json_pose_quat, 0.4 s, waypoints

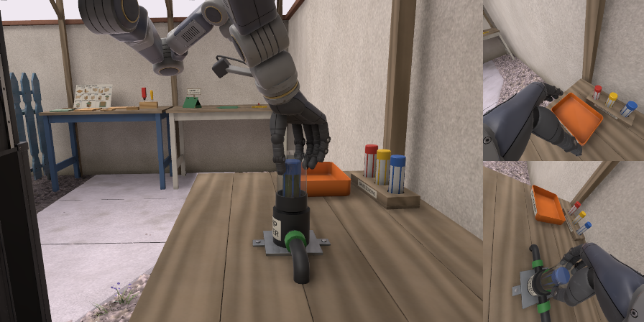R 455 -5 1005, -1 -1 -100, 64 77 -1, 46, tips 16 17 124, 21 79 126, 4 78 125, -12 72 122, -28 75 109. L 469 316 1145, 43 -21 -88, -43 -90 1, 96, tips 15 12 123, 21 -106 124, 4 -106 125, -13 -107 122, -28 -104 102. Base. Camera 371 -661 1156, -1 98 -22, 100 0 -2
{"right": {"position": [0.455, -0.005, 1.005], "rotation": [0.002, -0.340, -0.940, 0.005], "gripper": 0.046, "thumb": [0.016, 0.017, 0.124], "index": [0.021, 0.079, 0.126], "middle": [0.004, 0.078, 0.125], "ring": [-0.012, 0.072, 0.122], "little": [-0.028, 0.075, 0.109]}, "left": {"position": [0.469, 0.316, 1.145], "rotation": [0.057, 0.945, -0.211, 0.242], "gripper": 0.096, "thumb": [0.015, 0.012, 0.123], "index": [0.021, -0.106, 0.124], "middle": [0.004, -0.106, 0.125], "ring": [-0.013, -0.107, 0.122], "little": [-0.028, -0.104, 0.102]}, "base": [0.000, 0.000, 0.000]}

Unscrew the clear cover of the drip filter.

{"right": {"position": [0.457, -0.003, 1.005], "rotation": [-0.001, -0.224, -0.975, 0.002], "gripper": 0.031, "thumb": [0.017, 0.045, 0.117], "index": [0.020, 0.062, 0.123], "middle": [0.004, 0.068, 0.123], "little": [-0.028, 0.074, 0.109]}, "left": {"position": [0.469, 0.317, 1.145], "rotation": [0.057, 0.945, -0.211, 0.243]}}
